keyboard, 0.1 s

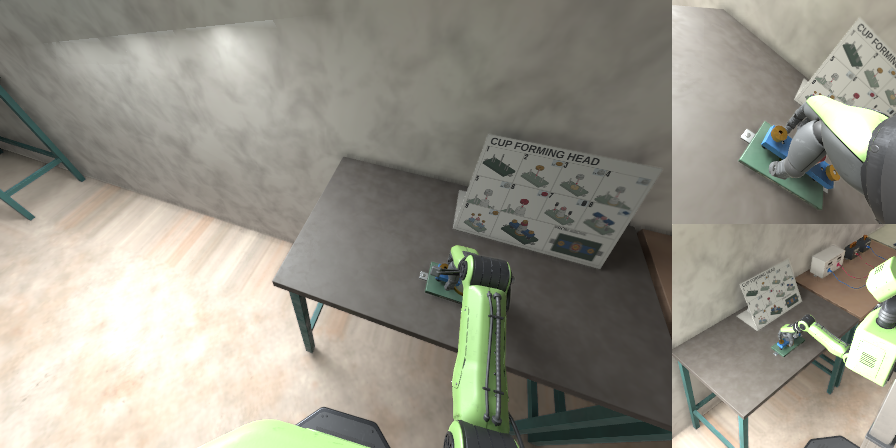R 295 675 365, 0 100 0, 31 0 95, 34, tips 15 14 124, 15 84 125, 6 44 74, -10 41 66. Base. Camera 752, 0 78 62, 100 0 0

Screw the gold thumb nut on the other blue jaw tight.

> a1 s5 x3 index 0 -1 0
